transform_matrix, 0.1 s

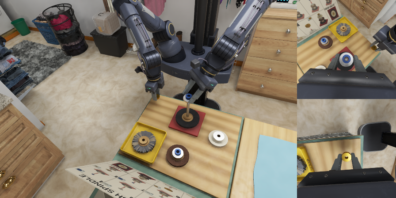R 458 -81 70, 0 0 -100, -100 0 0, 29. L 515 103 191, 40 -41 -82, -71 -70 0, 45. Base. Camera 1016 240 752, -56 -38 -74, -44 89 -12
right matrix: -0.004 -1.000 -0.002 0.458 -1.000 0.004 0.002 -0.081 -0.002 0.002 -1.000 0.070; gripper: 0.029
left matrix: 0.578 -0.711 0.401 0.515 -0.582 -0.703 -0.409 0.103 0.573 0.003 -0.820 0.191; gripper: 0.045
base: 0.000 0.000 0.000

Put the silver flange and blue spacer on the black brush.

right gripper: 0.001
left matrix: 0.577 -0.711 0.402 0.515 -0.581 -0.703 -0.410 0.103 0.574 0.003 -0.819 0.185; gripper: 0.034
